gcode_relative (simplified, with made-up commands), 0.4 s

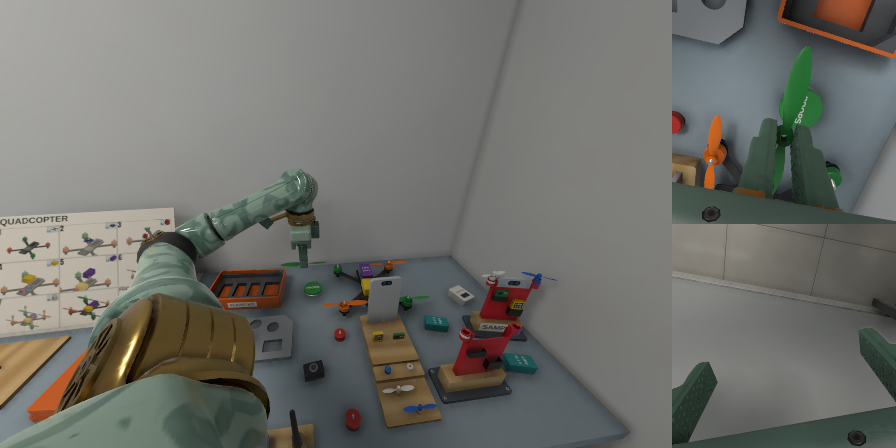R 399 -380 137, 0 0 -100, 0 100 0, 110. L 335 561 138, 0 -1 -100, 40 92 -1, 13. Base. Head 60 26. Camera 158 79 501, 45 78 -44, 86 -50 0

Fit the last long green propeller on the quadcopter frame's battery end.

T2 G91 G1 X0.0 Y0.0 Z0.0 A0.0 B0.0 C0.0 S0.0
M100 (base) 18.6 -9.2 -3.9
